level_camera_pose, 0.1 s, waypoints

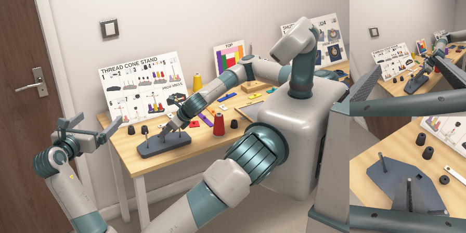R -117 955 1401, -59 75 31, 47 0 88, 6. L -279 625 1024, 32 9 94, 95 -3 -32, 128. Base. Camera 1019, -3 52 85, 100 6 0
R471739600441575531547500588006 L430656506532509594595497468128 B500500500

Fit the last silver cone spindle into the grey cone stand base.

R471739600441575531547500588027
